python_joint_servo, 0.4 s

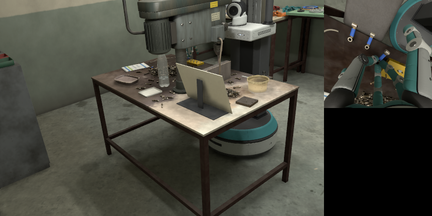R joints 69 37 125 1 18 -132, 209 -382 44, 1 0 -100, 47 88 0, 7, tips 0 -11 147, 89 -29 145, 6 9 146, -7 9 147, -89 -29 145. Torso joints 659. Base. Camera 1808 1488 728, -51 -75 -42, -80 60 -9
arm.servo_j([1.201, 0.640, 2.176, 0.017, 0.320, -2.302])
arm.gripper.move(0.007)
arm.move_thumb(0.000, -0.011, 0.147)
arm.move_index(0.089, -0.029, 0.145)
arm.move_middle(0.006, 0.009, 0.146)
arm.move_ring(-0.007, 0.009, 0.147)
arm.move_little(-0.089, -0.029, 0.145)
torso.move(0.659)
base.move(0.000, 0.000, 0.000)

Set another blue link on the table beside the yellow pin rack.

arm.servo_j([1.230, 0.642, 2.197, 0.022, 0.299, -2.432])
arm.gripper.move(0.000)
arm.move_thumb(0.000, 0.000, 0.140)
arm.move_index(0.090, -0.029, 0.145)
arm.move_middle(0.002, 0.002, 0.142)
arm.move_ring(-0.003, 0.000, 0.141)
